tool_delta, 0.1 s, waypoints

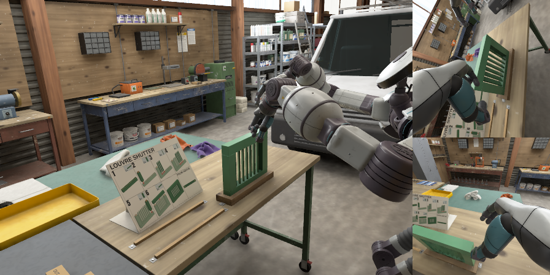R 296 314 1547, -33 86 -38, -76 -1 65, 87, tips 21 4 153, 30 112 155, 6 112 155. L 172 381 1165, -41 91 -3, 7 0 -100, 29, tips 24 -24 134, 25 -92 135, 9 -54 93. Base. Camera 708, -2 30 95, 100 6 0

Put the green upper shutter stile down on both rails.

R460507441501500500499t500499500i500500500m500500500 L500501501499501500501t500500500i500500500m500500500 B499500500
